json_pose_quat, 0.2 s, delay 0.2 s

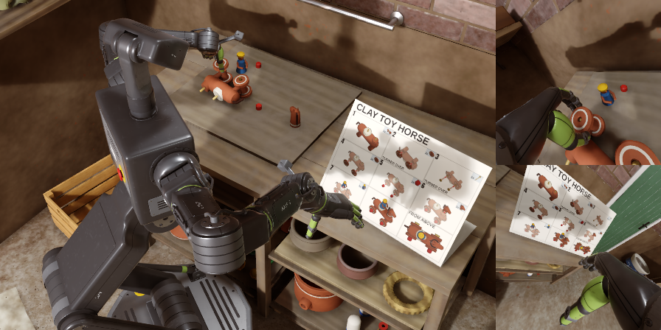R 353 -347 197, 0 0 -100, 100 0 0, 96, tips 15 -12 123, 21 106 124, 4 106 125, -13 107 122, -28 104 102. L 421 531 109, 21 7 -98, -21 -97 -12, 49, tips 15 -16 124, 24 -80 125, 6 -80 125, -10 -43 56, -22 -42 51. Base. Camera -204 -1163 1359, 28 66 -70, 91 -41 -3
{"right": {"position": [0.353, -0.347, 0.197], "rotation": [0.001, -0.707, -0.707, 0.000], "gripper": 0.096, "thumb": [0.015, -0.012, 0.123], "index": [0.021, 0.106, 0.124], "middle": [0.004, 0.106, 0.125], "ring": [-0.013, 0.107, 0.122], "little": [-0.028, 0.104, 0.102]}, "left": {"position": [0.421, 0.531, 0.109], "rotation": [0.048, -0.987, 0.113, -0.100], "gripper": 0.049, "thumb": [0.015, -0.016, 0.124], "index": [0.024, -0.080, 0.125], "middle": [0.006, -0.080, 0.125], "ring": [-0.010, -0.043, 0.056], "little": [-0.022, -0.042, 0.051]}, "base": [0.000, 0.000, 0.000]}

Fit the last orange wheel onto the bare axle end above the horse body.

{"right": {"position": [0.354, -0.347, 0.197]}, "left": {"position": [0.423, 0.532, 0.099], "gripper": 0.034, "thumb": [0.016, -0.032, 0.122], "index": [0.023, -0.072, 0.124], "middle": [0.006, -0.072, 0.124], "ring": [-0.011, -0.042, 0.056], "little": [-0.022, -0.042, 0.050]}}
